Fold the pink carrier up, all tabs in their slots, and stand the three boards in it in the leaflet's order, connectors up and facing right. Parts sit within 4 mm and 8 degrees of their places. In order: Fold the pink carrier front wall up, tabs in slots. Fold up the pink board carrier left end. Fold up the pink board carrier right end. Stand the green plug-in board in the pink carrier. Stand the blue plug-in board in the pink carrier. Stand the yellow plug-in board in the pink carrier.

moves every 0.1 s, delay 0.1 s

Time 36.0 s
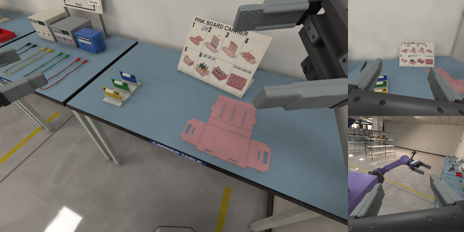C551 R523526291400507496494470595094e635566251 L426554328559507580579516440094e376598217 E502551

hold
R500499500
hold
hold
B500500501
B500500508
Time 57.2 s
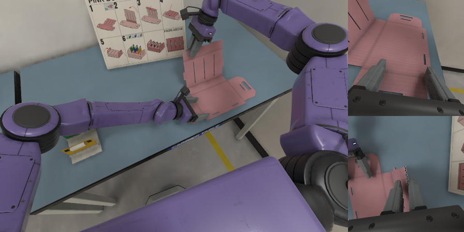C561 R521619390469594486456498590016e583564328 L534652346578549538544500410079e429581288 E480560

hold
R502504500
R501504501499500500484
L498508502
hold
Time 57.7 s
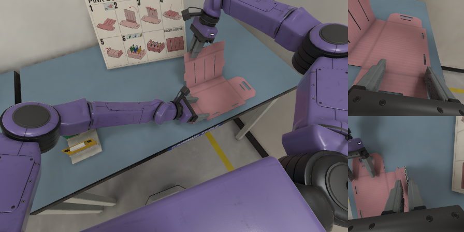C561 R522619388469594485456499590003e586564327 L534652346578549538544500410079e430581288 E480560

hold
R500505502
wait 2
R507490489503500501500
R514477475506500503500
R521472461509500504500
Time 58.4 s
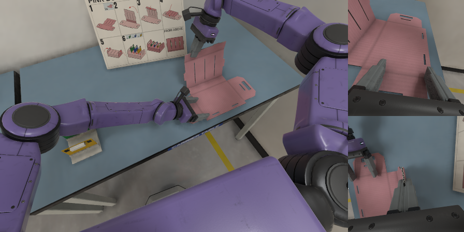C561 R524615384468594488456497590002e592563323 L534652346579548538544500410079e430581288 E480560

R525477454509500505500
R527485450508500505500
R527493448507500504500
R527503447507500504500
R527511447507499503500
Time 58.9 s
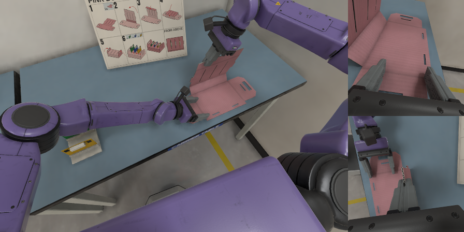C561 R535610361461592502458480588002e617566303 L534652346579548538543501410079e429582288 E480560

R527520449506499503500 L498508502
R524524454506500503500
R517519469505500503500
R508509487505500503500
R497494511508500504500
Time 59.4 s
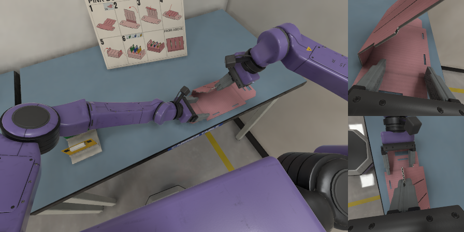C561 R543617344456589514459466585002e629576281 L534652346579549538544500410079e429582288 E480560

R487483531513500507500
R480479546518500509500
R475481555520500510500
R473489560521500510500
R471497562521500511500
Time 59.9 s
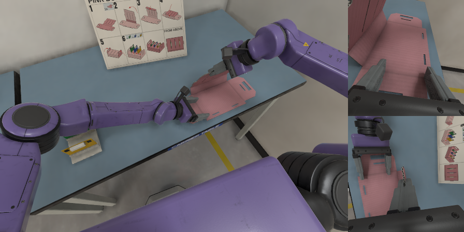C561 R534610362446577534464442574002e626573288 L534652346578549538544500410079e429582288 E480560

R472507562522500511500
R473517560523500511500
R475527556522501511500e482501531
R478533551521501510500e479507531 Le505497501
R483533540517501508500e480513525
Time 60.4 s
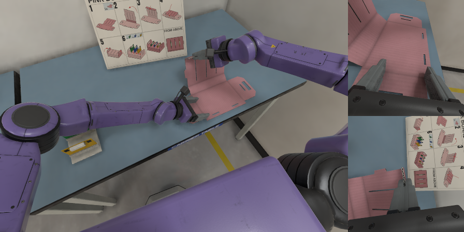C561 R522618387435552555476417550002e618571302 L534651346578549538544500410079e429581288 E480560

R488529529514500506500
R491525521512500505500
R492523518510500505500
R495517513507500504500
R498509507503500502500
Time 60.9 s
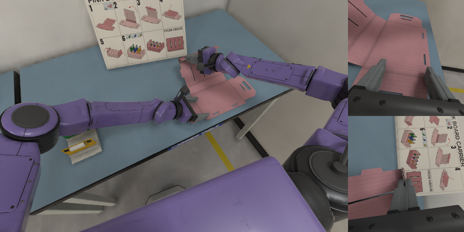C561 R517629397431536563483408535002e613583307 L533652346578549538544500410079e429581288 E480560

R500499501498500499500
R501493497494500497500
R503490496491500496500
R505489495490501496500
R508486494488501494500e499464500
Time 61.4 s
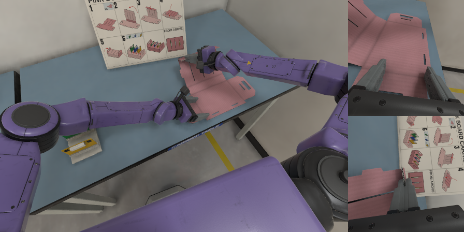C561 R518627395432543560480411541002e613576309 L533652346578549539544500410079e429581288 E480560

R510482491485501493500e501471496
R511480488482501492500
R511480485481501491500 L499508501
R509485486481500491515
R507492489481500491500
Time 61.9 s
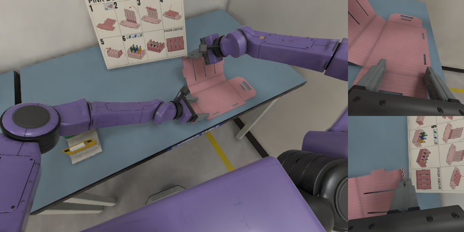C561 R522618389440567544469430564016e613562307 L534652346578549539544500410079e429581288 E480560

R505500493482500491534
R502506497483500492500
R500512500483500492535
R499518501482500491500
R499520501480500490513
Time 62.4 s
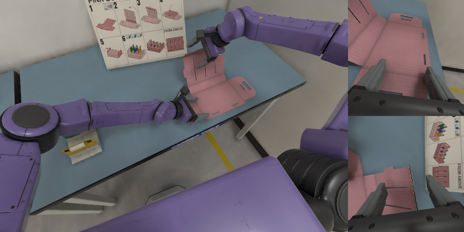C561 R523621387450584524462454580082e606557314 L534652346578549539544500410078e429581288 E480560

R500519499479500490500
R502516496479500490500
R505513491480500490500
R510509480481500491500
R517504467484500492500
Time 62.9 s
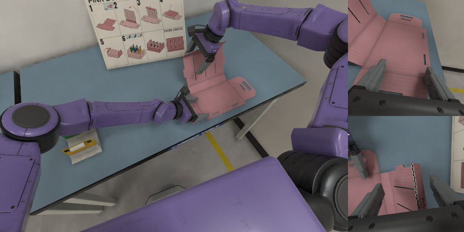C561 R524627383464593495457488590093e593555321 L534652346579549538544500410079e429581288 E480560

R523499456488500494500
R526498451
R525496451
R525496451
R525501452
